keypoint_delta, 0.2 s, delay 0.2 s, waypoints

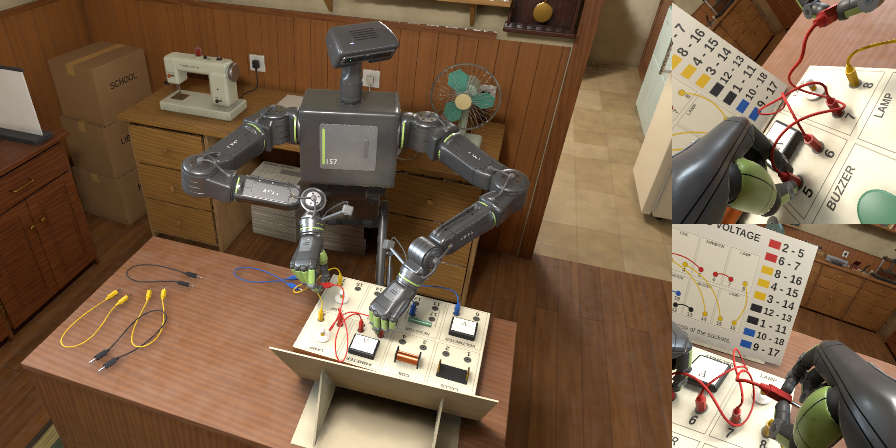R -22 916 1008, 29 91 -29, -40 -16 -90, 1, tips 17 34 106, 19 56 108, 7 45 62, -10 43 56, -22 42 51. L 124 989 950, -4 100 -1, 76 4 64, 0, tips 13 -36 124, 16 -56 126, 7 -45 63, -10 -43 55, -22 -42 51. Base. Camera 1827, 1 58 82, 100 -1 0

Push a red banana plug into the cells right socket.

R500500499499499496502501504t501512494i503488492m500499501r500499500l501499501 L500499499505499504498499499t500504500i500497500m500500500r500500500l501501500 B500500500
